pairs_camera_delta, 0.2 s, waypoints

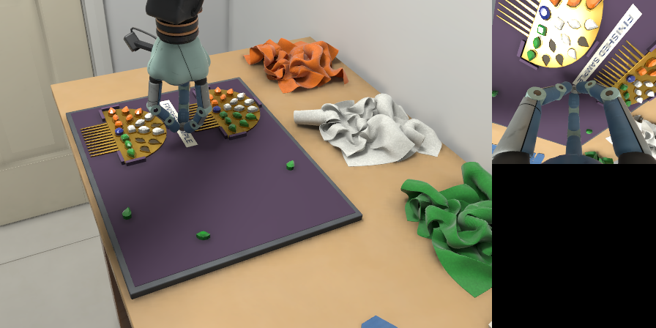R -103 -69 828, -4 78 63, 87 -28 40, 9, tips 0 -13 147, 11 6 147, -11 6 147. Base. Camera 1335, 3 -77 -63

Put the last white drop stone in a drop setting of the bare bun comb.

position x=-32 y=-16 z=+24 rotation rx=+0.4 ry=+1.7 rz=+1.2 grip=-9 thumb thumb_x=+0 thumb_y=+2 thumb_z=+0 index index_x=-3 index_y=-2 index_z=-1 middle middle_x=+3 middle_y=-2 middle_z=-1
